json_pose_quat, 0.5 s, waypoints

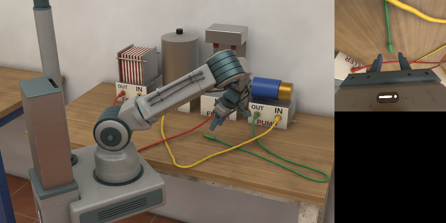R 541 162 74, -18 41 -90, -92 -40 0, 44. Base. Camera -342 -1185 898, 40 81 -43, 89 -46 -3
{"arm": {"position": [0.541, 0.162, 0.074], "rotation": [0.123, -0.813, 0.535, 0.192], "gripper": 0.044}, "base": [0.000, 0.000, 0.000]}

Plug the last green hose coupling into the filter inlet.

{"arm": {"position": [0.531, 0.185, 0.017], "rotation": [0.124, -0.811, 0.539, 0.192]}, "base": [0.000, 0.000, -0.001]}
